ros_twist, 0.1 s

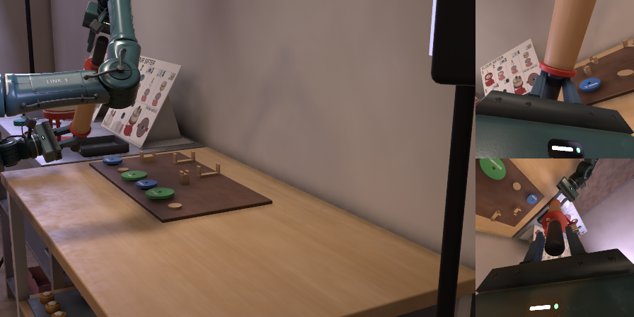R 537 -190 356, 32 53 -78, -55 78 31, 42. L 647 -14 101, 80 -57 19, -35 -70 -62, 30. Base. Camera -820 -1267 508, 86 44 -25, 45 -89 0

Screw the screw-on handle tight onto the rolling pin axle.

right_twist: {linear: {x: -0.004, y: 0.002, z: -0.002}, angular: {x: 0.00, y: 0.00, z: 0.00}}
right_gripper: {position: 0.042}
left_twist: {linear: {x: 0.000, y: 0.000, z: 0.000}, angular: {x: 0.00, y: 0.00, z: 0.00}}
left_gripper: {position: 0.018}
cmd_vel: {linear: {x: 0.000, y: 0.000}, angular: {z: 0.00}}
